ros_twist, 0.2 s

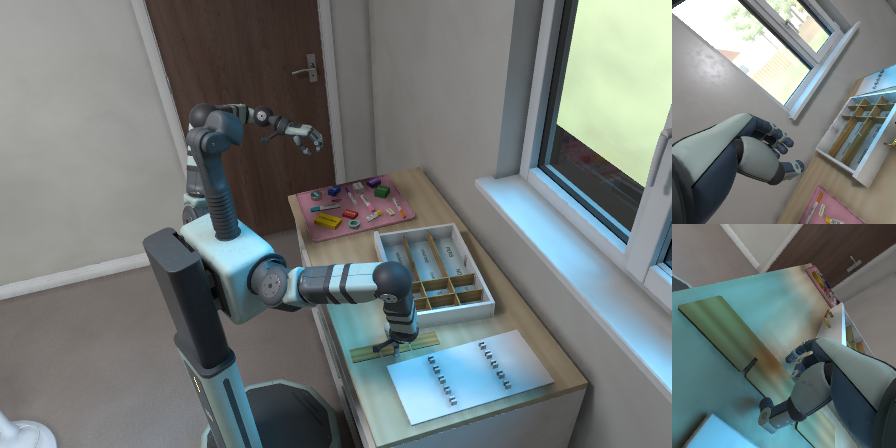R 338 -314 749, 0 1 -100, 47 88 1, 38, tips 13 5 96, 12 75 97, 5 36 62, -8 34 55. L 501 203 1153, 24 -37 -90, -56 70 -44, 20, tips 13 -23 105, 18 -56 106, 4 -56 105, -10 -56 102. Base. Camera -380 -1086 2025, 47 64 -60, 76 -64 -9

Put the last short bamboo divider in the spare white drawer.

right_twist: {linear: {x: 0.033, y: -0.015, z: -0.030}, angular: {x: 0.00, y: 0.00, z: 0.00}}
right_gripper: {position: 0.038}
right_thumb: {thumb_x: 0.000, thumb_y: 0.000, thumb_z: 0.000}
right_index: {index_x: 0.000, index_y: 0.000, index_z: 0.000}
right_middle: {middle_x: 0.000, middle_y: 0.000, middle_z: 0.000}
right_ring: {ring_x: 0.000, ring_y: 0.000, ring_z: 0.000}
left_twist: {linear: {x: 0.000, y: 0.000, z: 0.000}, angular: {x: 0.00, y: 0.00, z: 0.00}}
left_gripper: {position: 0.021}
left_thumb: {thumb_x: 0.000, thumb_y: 0.000, thumb_z: 0.000}
left_index: {index_x: 0.000, index_y: 0.000, index_z: 0.000}
left_middle: {middle_x: 0.000, middle_y: 0.000, middle_z: 0.000}
left_ring: {ring_x: 0.000, ring_y: 0.000, ring_z: 0.000}
cmd_vel: {linear: {x: 0.000, y: 0.000}, angular: {z: 0.00}}
